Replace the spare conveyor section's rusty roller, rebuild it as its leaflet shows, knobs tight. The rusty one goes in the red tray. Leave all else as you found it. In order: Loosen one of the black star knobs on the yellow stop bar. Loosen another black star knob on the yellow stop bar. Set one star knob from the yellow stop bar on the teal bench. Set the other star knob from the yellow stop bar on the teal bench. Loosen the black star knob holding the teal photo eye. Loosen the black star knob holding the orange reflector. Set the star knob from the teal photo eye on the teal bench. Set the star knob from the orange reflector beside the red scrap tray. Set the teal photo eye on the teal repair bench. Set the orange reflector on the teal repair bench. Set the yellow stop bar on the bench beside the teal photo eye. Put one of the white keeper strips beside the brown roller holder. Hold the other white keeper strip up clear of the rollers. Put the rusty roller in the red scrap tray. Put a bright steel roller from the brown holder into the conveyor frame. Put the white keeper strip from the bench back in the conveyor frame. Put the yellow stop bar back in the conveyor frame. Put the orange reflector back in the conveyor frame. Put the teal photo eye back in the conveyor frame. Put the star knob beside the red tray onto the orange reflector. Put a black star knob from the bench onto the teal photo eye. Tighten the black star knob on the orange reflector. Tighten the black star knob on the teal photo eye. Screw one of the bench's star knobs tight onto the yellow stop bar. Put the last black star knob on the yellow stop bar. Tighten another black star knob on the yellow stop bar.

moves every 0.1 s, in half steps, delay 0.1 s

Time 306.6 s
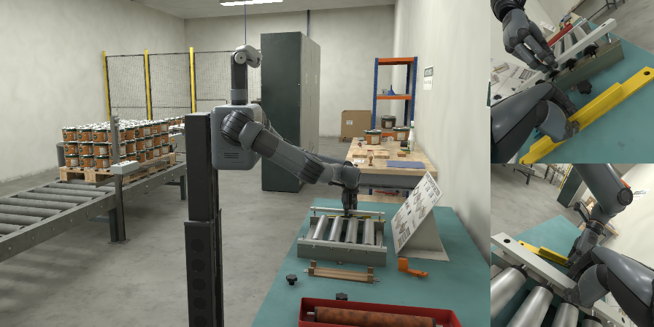C511 R611639692499600509530492595017t516529624i525562625m506563624r486543556e554572595 L620657722500600500503500600006t517462622i525440624m506440623r487460565e543579759

Lr500500497
Lr500500497
Lr500500497
Lr500500497
R500502500
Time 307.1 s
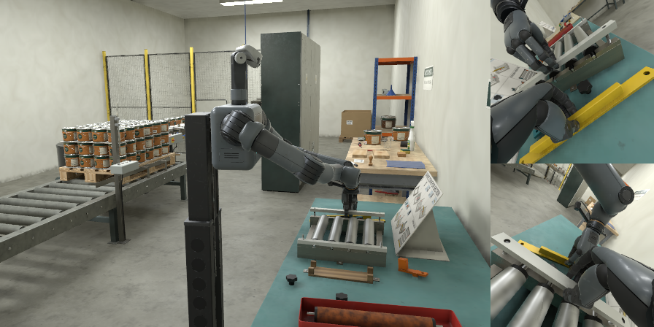C511 R611639692499600509530492595017t516529624i525562625m506563624r486543556e553572595 L620657722500600500503500600006t517462622i525440624m506440624r487460560e543579759

R500506500 Lt505469484r500499498
R500514502
R500520502
R500522500 Lt505470484i499517493r500499499
R498520500500500498500
